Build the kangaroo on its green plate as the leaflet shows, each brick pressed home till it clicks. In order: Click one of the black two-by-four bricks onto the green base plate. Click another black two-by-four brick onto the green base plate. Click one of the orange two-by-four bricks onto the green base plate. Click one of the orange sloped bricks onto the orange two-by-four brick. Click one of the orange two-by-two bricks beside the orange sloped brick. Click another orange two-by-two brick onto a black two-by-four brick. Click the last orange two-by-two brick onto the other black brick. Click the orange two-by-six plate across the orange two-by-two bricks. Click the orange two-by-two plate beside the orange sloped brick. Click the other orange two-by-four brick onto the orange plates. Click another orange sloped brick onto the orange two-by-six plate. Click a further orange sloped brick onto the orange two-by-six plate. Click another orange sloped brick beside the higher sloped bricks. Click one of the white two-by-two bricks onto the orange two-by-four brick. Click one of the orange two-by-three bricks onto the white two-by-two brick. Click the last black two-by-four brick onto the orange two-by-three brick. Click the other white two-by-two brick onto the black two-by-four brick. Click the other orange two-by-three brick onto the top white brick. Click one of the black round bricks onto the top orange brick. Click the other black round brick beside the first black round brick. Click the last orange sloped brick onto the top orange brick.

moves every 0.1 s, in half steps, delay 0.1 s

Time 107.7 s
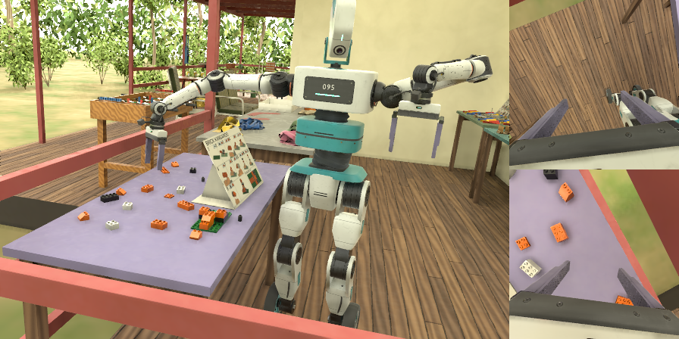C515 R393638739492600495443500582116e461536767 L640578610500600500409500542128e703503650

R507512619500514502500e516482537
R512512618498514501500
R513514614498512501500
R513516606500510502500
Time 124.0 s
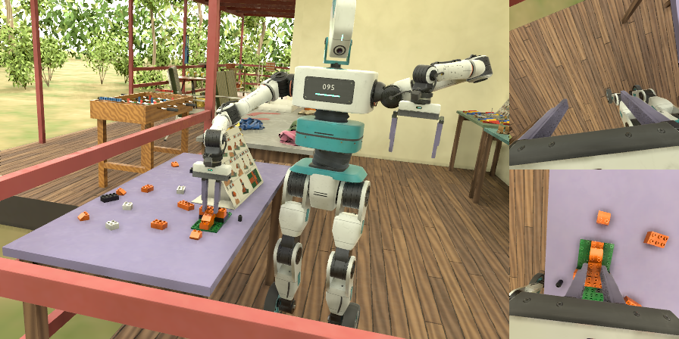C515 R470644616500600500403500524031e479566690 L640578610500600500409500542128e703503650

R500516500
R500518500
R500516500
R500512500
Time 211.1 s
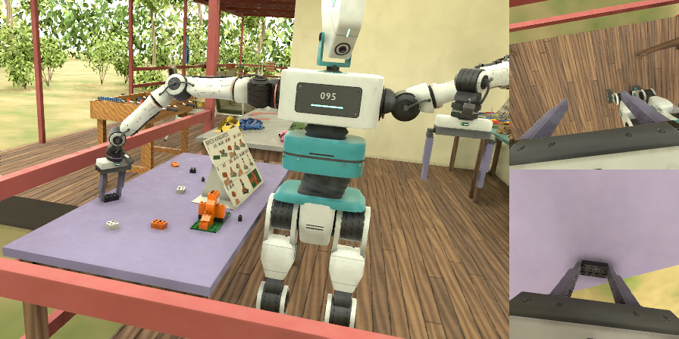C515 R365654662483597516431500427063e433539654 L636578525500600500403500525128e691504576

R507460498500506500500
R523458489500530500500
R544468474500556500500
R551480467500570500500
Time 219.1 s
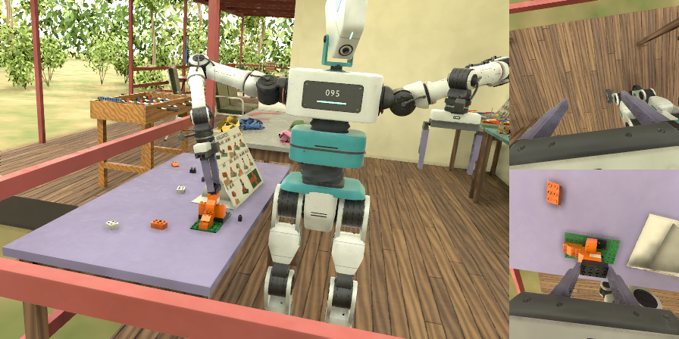C515 R472625627523597494524500597063e447521694 L646578559500600500403500523128e700504611

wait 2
R500504500
R498500500
hold
R498502501
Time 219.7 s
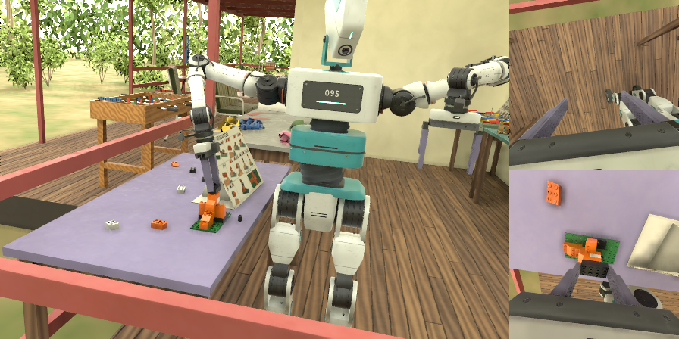C515 R472625627523597494524500597063e447521694 L646578559500600500403500523128e700504611

R500502502
R501502502
R504502501
R504502499
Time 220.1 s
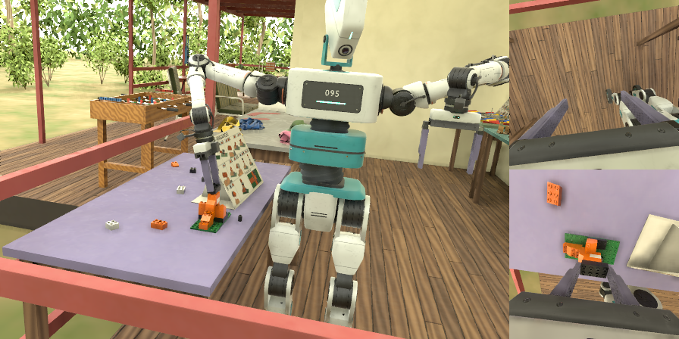C515 R472625627523597494524500597063e447520694 L646577559500600500403500523128e700504611

R501502496
hold
R496500499
R495500503
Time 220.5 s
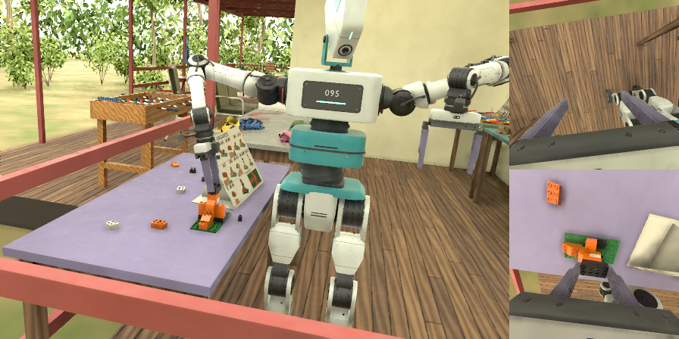C515 R472626627523597495524500597063e447521694 L646578559500600500403500523128e700504611

R498500501
R502500500
hold
R502504500
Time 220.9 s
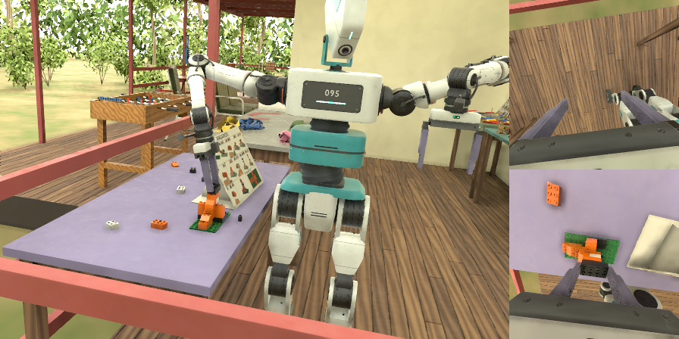C515 R472626627523597494524500597063e447521694 L646578559500600500403500523128e700504611

R502510500
R502516500
R500520500
R500524500
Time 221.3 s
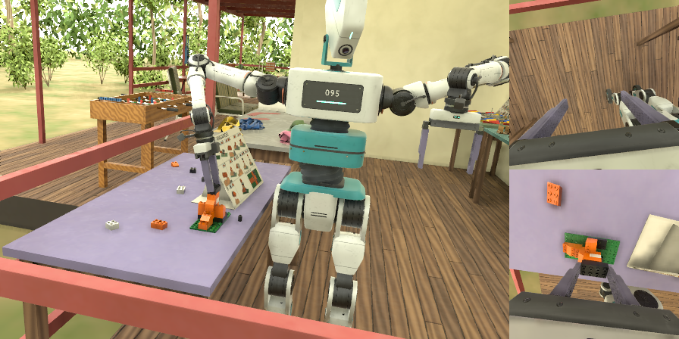C515 R472626627523597494524501597063e447521694 L647578559500600500403500523128e700504611

hold
R500518500
R502512500
R502504500
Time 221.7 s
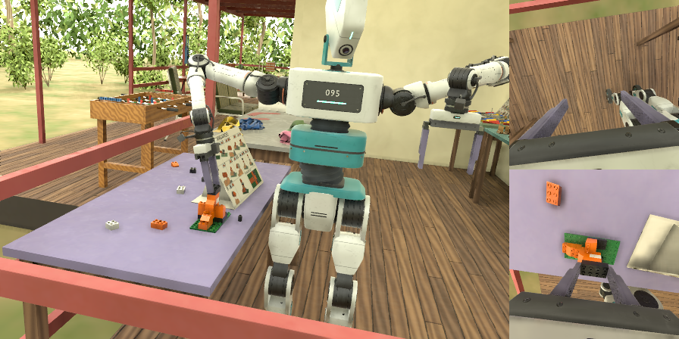C515 R472626627523597494524500597063e446521693 L647578559500600500403500523128e700504611

hold
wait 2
R500500500
hold
hold
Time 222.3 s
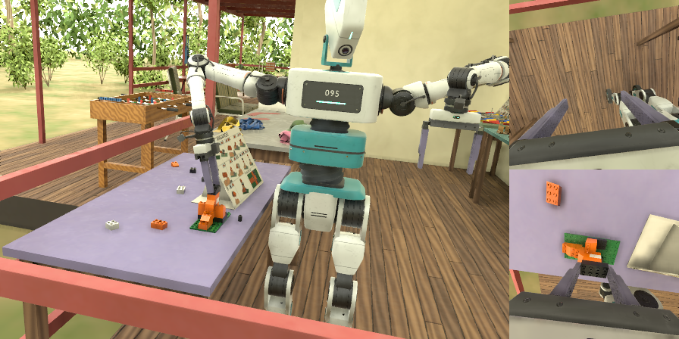C515 R472626627523597494524500597063e447521694 L646578559500600500403500523128e700504611

hold
R500500500500500500515
R500500500500500500510
hold
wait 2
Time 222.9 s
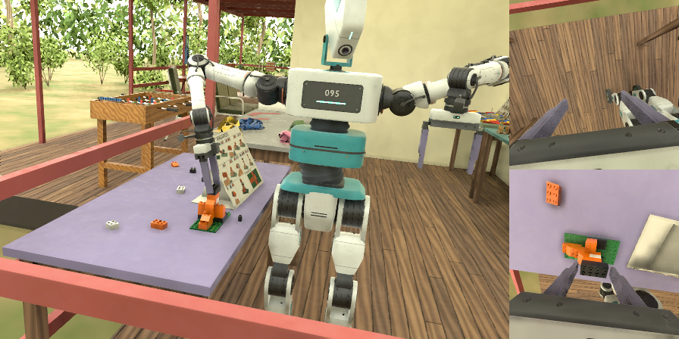C515 R472626627523597494524500597073e447521694 L646578559500600500403500523128e700504611

hold
hold
R500484500
R499464498
R472456489500492502500
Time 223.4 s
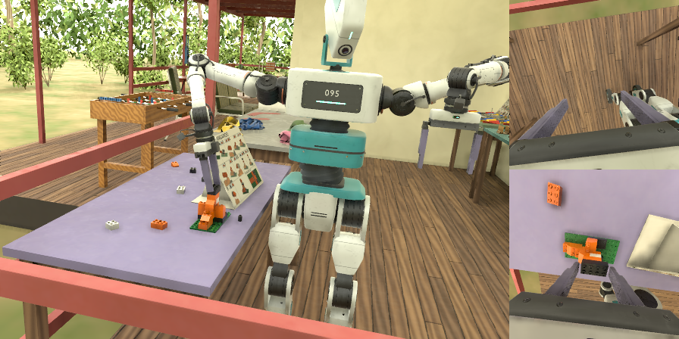C515 R472624627523597494524500597073e447520694 L646578559500600500403500523128e700504611

R437462478501482504500
R409484467502472509500
R393506459501464513480
R385522457500458515500
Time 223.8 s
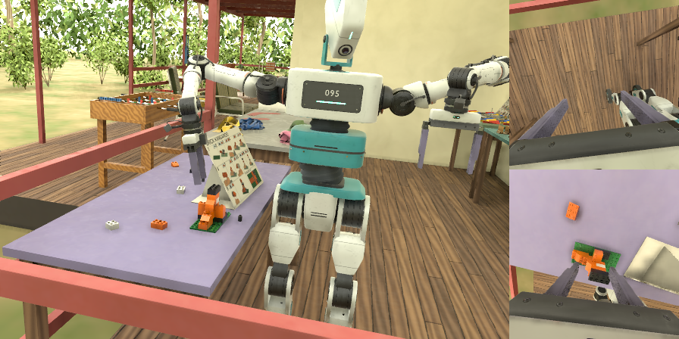C515 R454618620518598499504500600073e445524691 L646578559500600500403500523128e700504611

R383530456500454515500
R383534456498452516500
R385536459495452519500
R385538457493450519500
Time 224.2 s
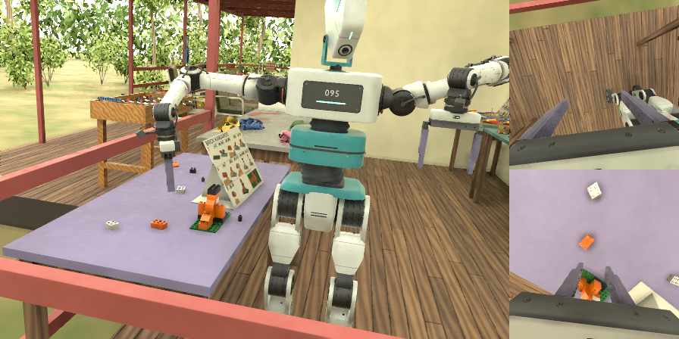C515 R429625611507600502469500595053e440534679 L646578559500600500403500523128e700504611

R385540455494450517500
R385544455492454517500
R388546454490456516500
R393548457490460514500
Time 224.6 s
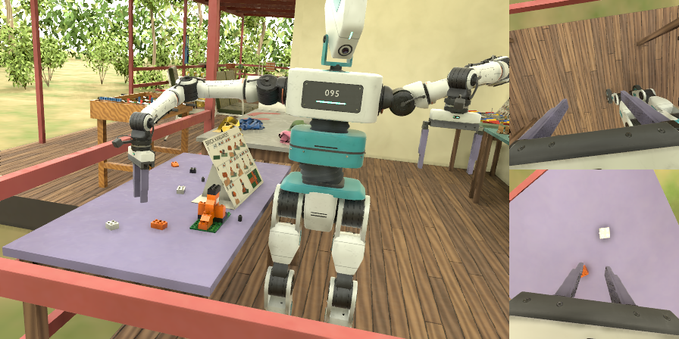C515 R407633602498600498441501581053e439541670 L646578559500600500403500523128e700504611

R401550459491466512500
R427548470494476509500
R457542483496486507500
R477526492499492506500
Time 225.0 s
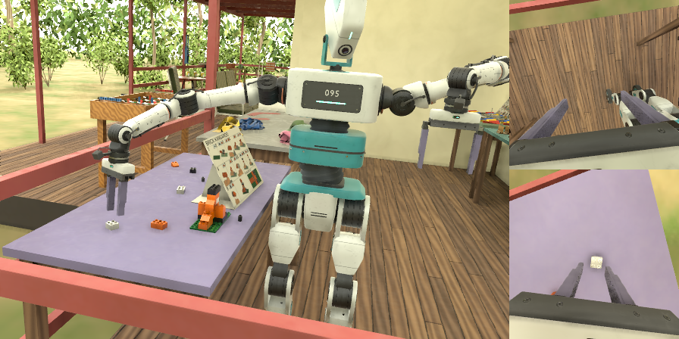C515 R390643595495600492425501566053e440552656 L646578559500600500403500523128e700504611

hold
R498500500499500504500
R500500500
hold
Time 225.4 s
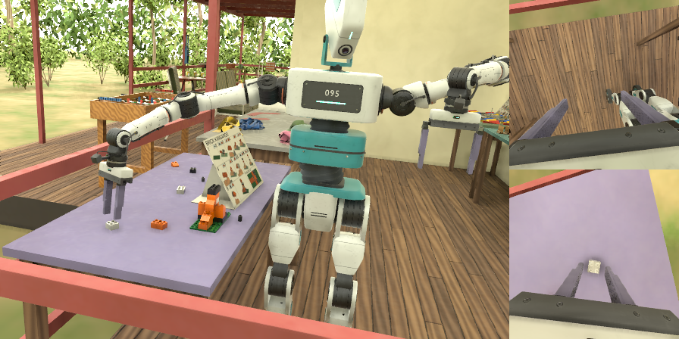C515 R388645594492599491423500564053e441555654 L646578559500600500403500523128e700504611

hold
R500518500e500502490
R498536500
R499538498
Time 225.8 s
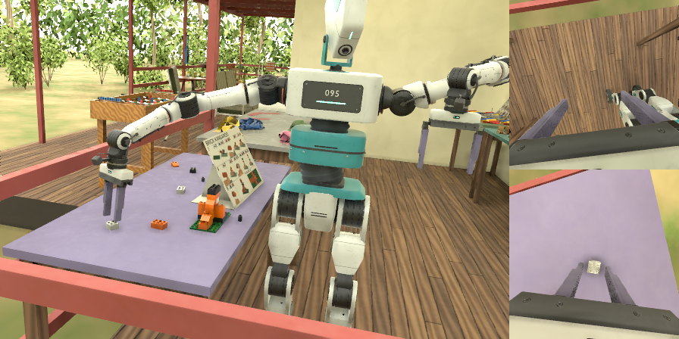C515 R388648595492599491424500565053e441555653 L646578559500600500403500523128e700504611

R500530500
R500518500
R500512500
hold
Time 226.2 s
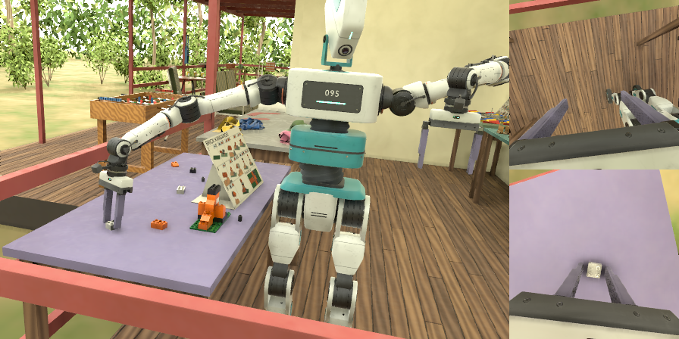C515 R388654594492599491424500565053e442558650 L646578559500600500403500523128e700504611

R500502500
R500500500500500500460
R500500500500500500460
R500500500500500500460
R500500500500500500460
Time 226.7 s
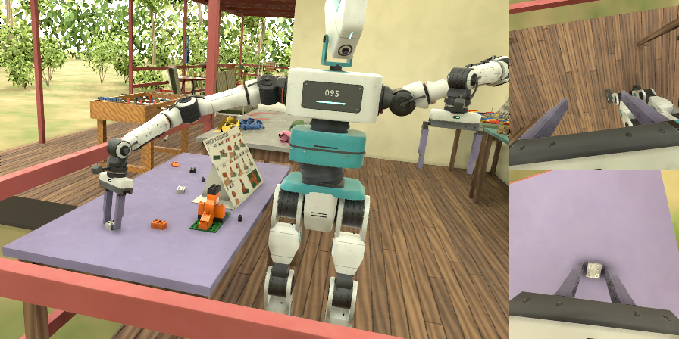C515 R388654594492599491424500565040e442558650 L646578559500600500403500523128e700504611

R500500500500500500469
hold
hold
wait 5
R500478500
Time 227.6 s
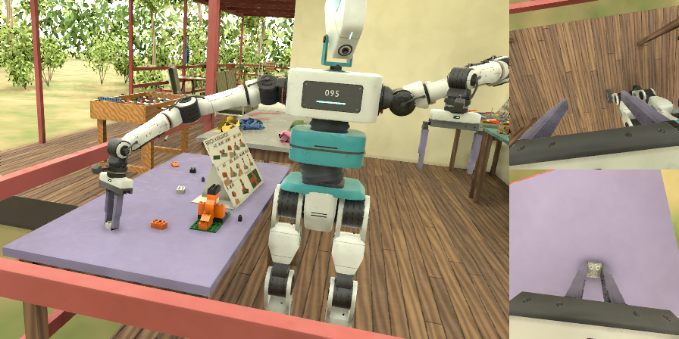C515 R388654594492599491424500564031e442558649 L646578559500600500403500523128e700504611

R506454501500494500500
R530444512500468500500
R557446518500440498500
R571452522500426498500
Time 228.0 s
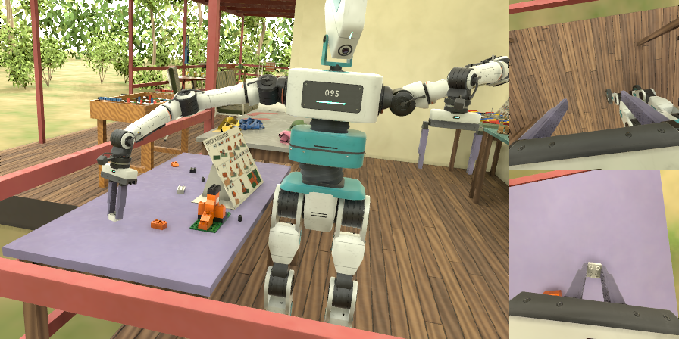C515 R394643596493599490411499545031e439550661 L646578559500600500403500523128e700504611

R571460522500422498500
R567466521501422496500
R566468518501422496500
R563470520500420498500
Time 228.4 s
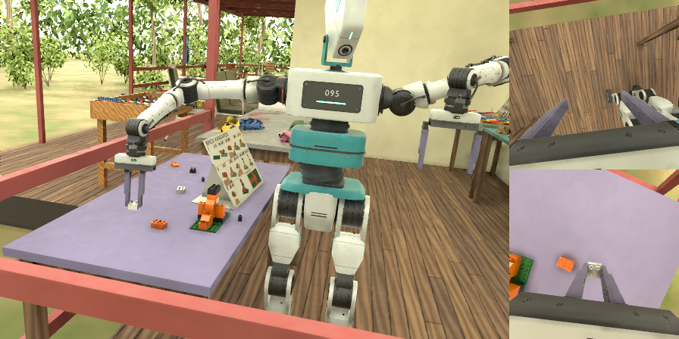C515 R409635601500599488401499488031e439541672 L646578559500600500403500523128e700504611

R559472521500420498500
R557474518501422496500
R557476518500422498500
R555476518500422498500
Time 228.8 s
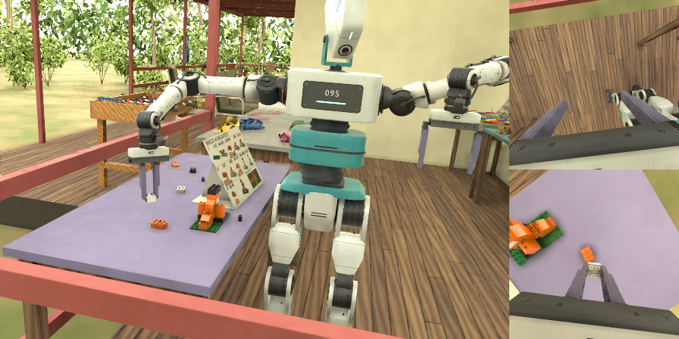C515 R420630604507599490420499440031e439536676 L646578559500600500403500523128e700504611

R555476520502422499500
R553478519502422499500
R553478519500422500500
R555478520500422498500
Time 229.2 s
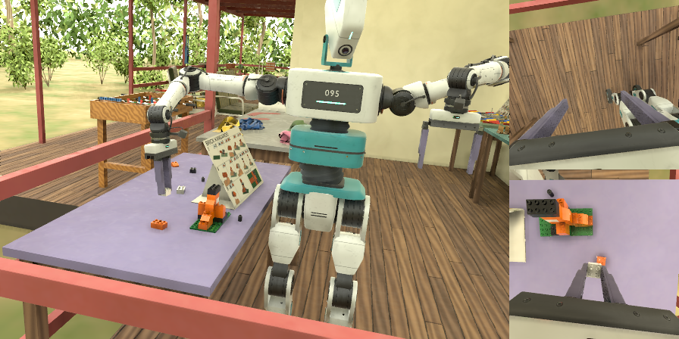C515 R433624609511599497474500403031e441531681 L646578559500600500403500523128e700504611

R554478522500422498500
R554478522500422498500
R557478520500422498500
R558480523502422500500e502500509
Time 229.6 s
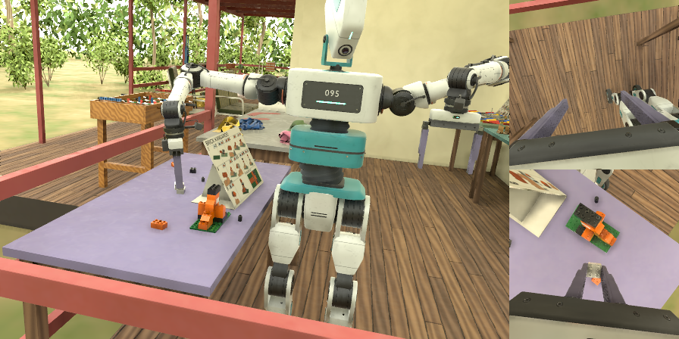C515 R446619614511599503533499406031e441529683 L646578559500600500403500523128e700504611

R560480523502422500500e502500509
R564480524500422498500e501502502
R568484525500424498500
R572492524500426498500
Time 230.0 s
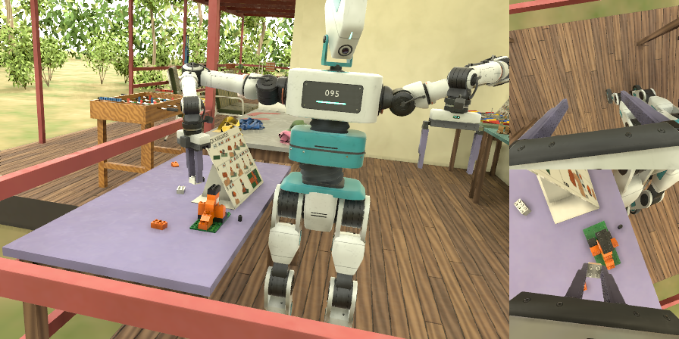C515 R459615619507599509580500440031e442529684 L646577559500600500403500523128e700504611

R570504526502432499500
R549520518500450500500
R525530508500472500500
R510522502500488498500
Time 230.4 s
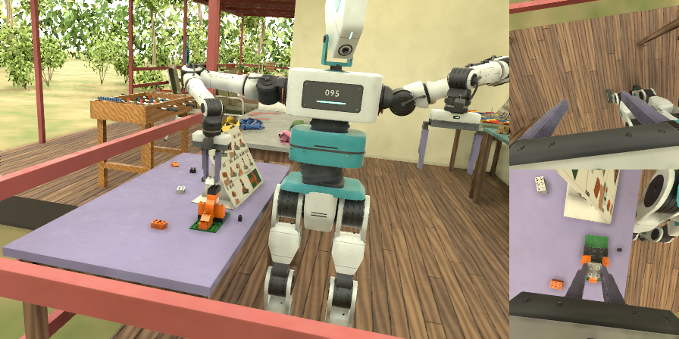C515 R470619623503599511597500475031e441531682 L646578559500600500403500523128e700504611

R502508500
hold
hold
R500504500
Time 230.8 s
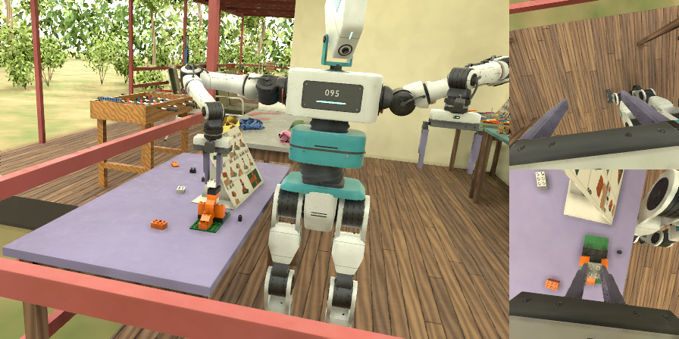C515 R471620623503599511597500476031e441531682 L646578559500600500403500523128e700504611

R501508502
R501508502
hold
R500504500
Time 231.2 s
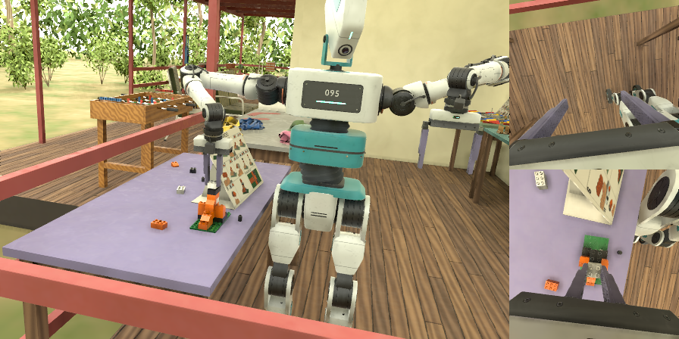C515 R471621623503599511597500476031e441531682 L646578559500600500403500523128e700504611

R500506500
R500510500
R500516500
R500520500
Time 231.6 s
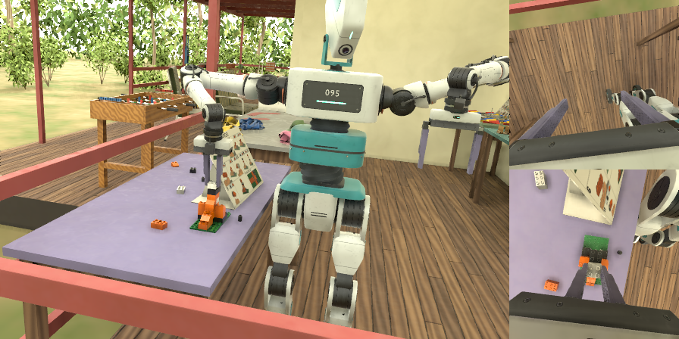C515 R471621623503599512597500476031e441531681 L647578559500600500403500523128e700504611

R500524500
hold
R500514500500500500500
R500508500
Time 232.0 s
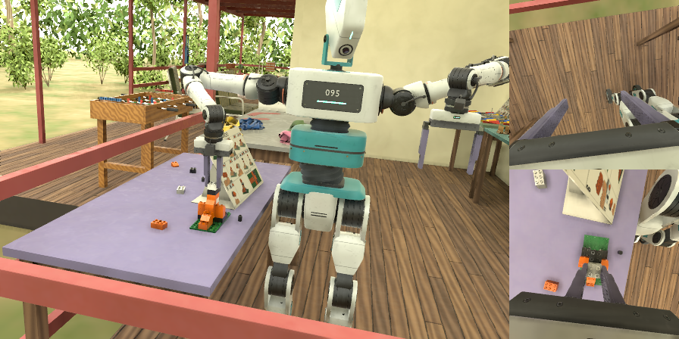C515 R471622623503599511597500476031e441531681 L647578559500600500403500523128e700504611

R500504500
R500502500
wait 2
R500502500500500500514
R500502500500500500509
hold
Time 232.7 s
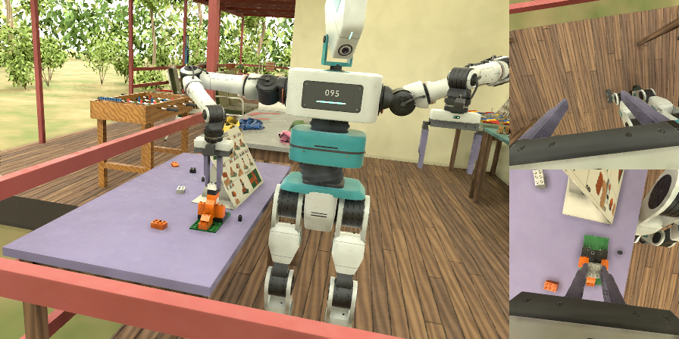C515 R471622623503599511597500476031e441531681 L646578559500600500403500523128e700504611

hold
hold
hold
R500488500
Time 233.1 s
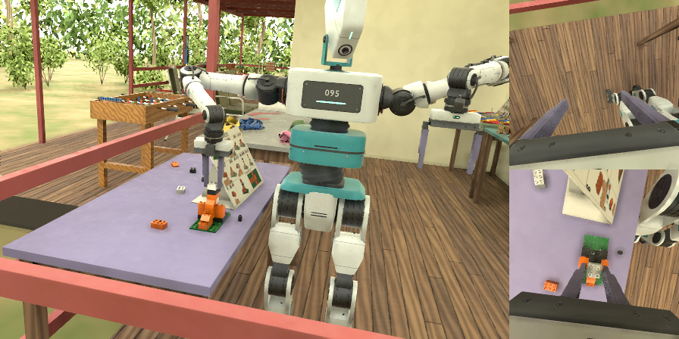C515 R471623623503599511597500476040e441531681 L646578559500600500403500523128e700504611

R500468500
R483456492500514500500
R456456479498536501500
R434478467498556501500
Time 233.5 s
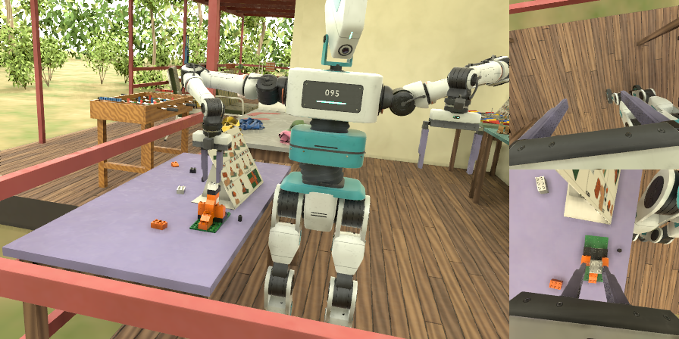C515 R468615622503599511595500468040e441530683 L646578559500600500403500523128e700504611

R425510463498568501500
R423530460495574503512
R427538463495574505500
R432542467497576505500
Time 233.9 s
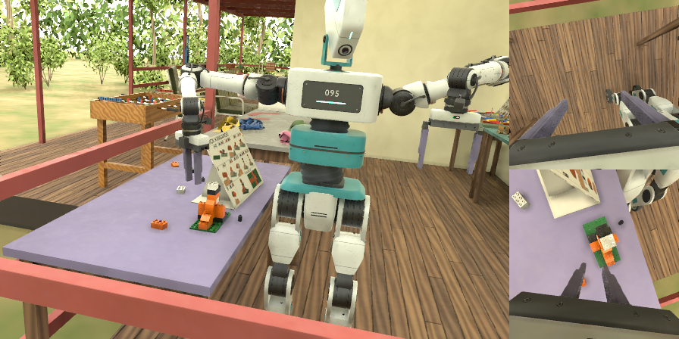C515 R452618614506600506567500425041e441530683 L646578559500600500403500523128e700504611

R436546468496576507500
R435550470498574508500
R437554470498574508500
R439560470498574508500
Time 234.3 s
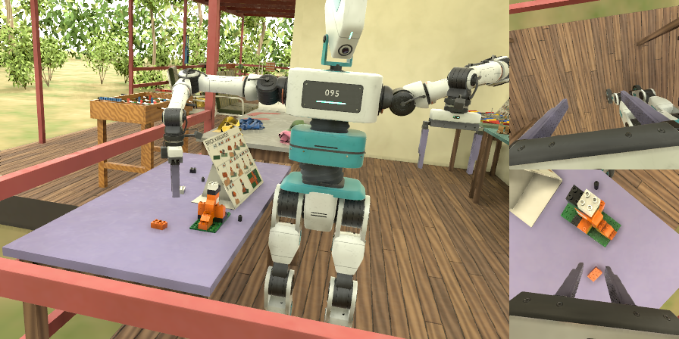C515 R436630606504600501508501400052e439536676 L646578559500600500403500523128e700504611

R443570473499570506500
R453570480499556506500
R474558489499536504500
R489536495499518504500
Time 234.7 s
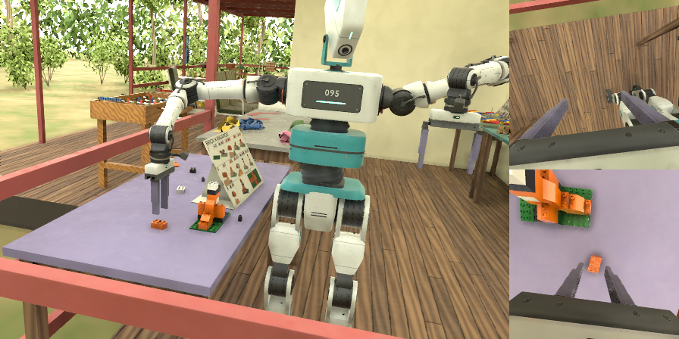C515 R427642602501600500469500405052e439543670 L646578559500600500403500523128e700504611

R498516500
R500504500500502502500
R500500500
hold
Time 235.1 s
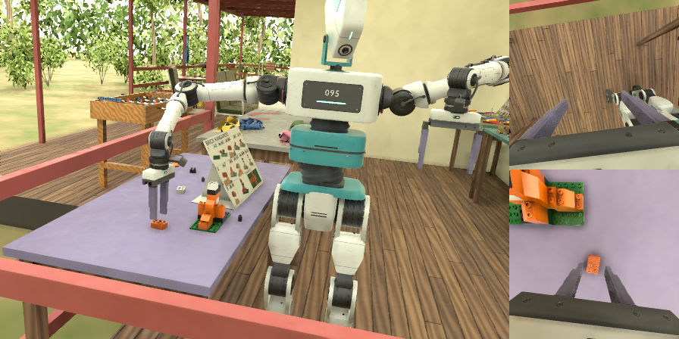C515 R426646602500600500463500407052e439545668 L646578559500600500403500523128e700504611

R500510500
R500530500
R500540500
R500534500
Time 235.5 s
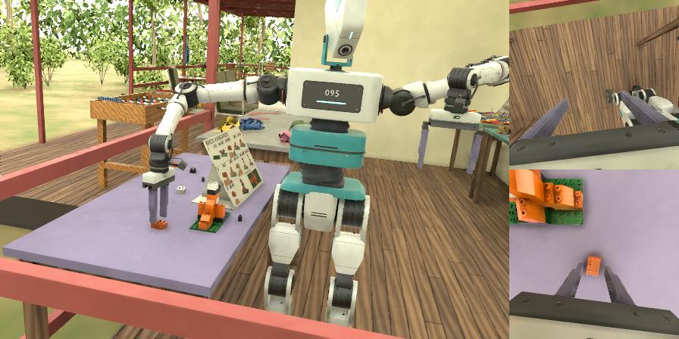C515 R426650602500600500464500407052e439547668 L646578559500600500403500523128e700504611

R502522500
R500514498
R500508498
hold
